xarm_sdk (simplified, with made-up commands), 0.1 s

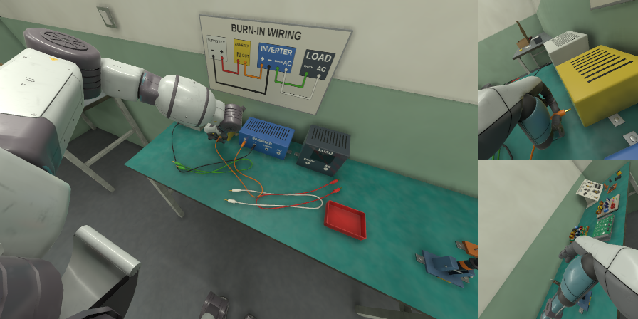R 361 -540 302, 87 45 -19, 43 -89 -13, 119, tips 21 -14 152, 30 130 154, 6 130 155. L 689 396 34, 16 0 -99, 2 -100 1, 0, tips 24 -47 133, 27 -73 136, 9 -56 79. Base. Head 26 51. Camera 192 33 622, 57 28 -77, 44 -90 0
right.set_servo_cartesian([361.3, -540.5, 302.2, -146.5, -76.8, -7.2])
right.set_gripper_position(850)
right.move_thumb(21.3, -13.6, 151.9)
right.move_index(29.9, 129.6, 153.6)
right.move_middle(5.7, 130.2, 154.5)
left.set_servo_cartesian([689.1, 396.5, 33.6, 179.6, -9.2, 1.0])
left.set_gripper_position(0)
left.move_thumb(24.3, -47.2, 132.7)
left.move_index(27.2, -72.5, 135.8)
left.move_middle(8.8, -55.8, 79.1)
base.move(0.0, 0.0, 0.0)
head.move(25.9, 50.7)

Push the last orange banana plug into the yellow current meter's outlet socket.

right.set_servo_cartesian([361.3, -540.1, 302.0, -146.5, -76.8, -7.2])
right.move_thumb(21.2, -13.5, 151.9)
left.set_servo_cartesian([695.6, 396.3, 33.8, 179.9, -9.7, 0.6])
left.move_thumb(27.4, -67.3, 121.2)
left.move_index(31.0, -52.5, 123.2)
left.move_middle(8.8, -55.8, 79.2)
base.move(-0.1, 0.0, 0.0)
